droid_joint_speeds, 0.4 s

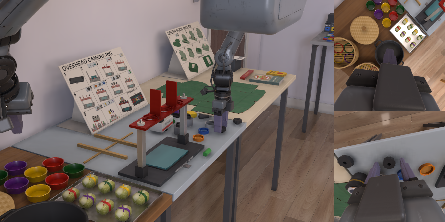R joints 53 65 -121 83 -24 -8 -73, 267 -493 804, 0 0 -100, -1 100 0, 58. L joints 41 100 -69 116 -34 16 55, 376 421 1118, 33 -46 -83, -81 -59 0, 0. Torso joints 621. Base. Camera -333 1011 1480, 46 -81 -35, -87 -49 0

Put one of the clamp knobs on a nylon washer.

[-0.01, -0.02, 0.00, -0.02, 0.01, 0.01, 0.00, 0.77, 0.00, 0.00, 0.00, 0.00, 0.00, 0.00, 0.00, 1.00, 0.000, 0.000, 0.000, 0.000]
